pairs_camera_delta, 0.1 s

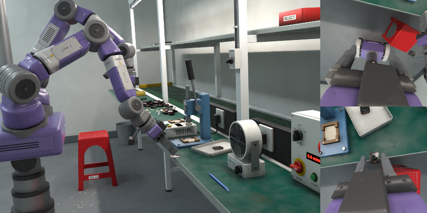R 44 160 1283, 67 69 27, 24 14 -96, 42. L -130 -10 1439, 6 99 16, 24 14 -96, 94. Camera 397, -6 -99 -16

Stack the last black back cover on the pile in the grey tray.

R: position x=+3 y=+12 z=+2 | L: position x=+0 y=+0 z=+0
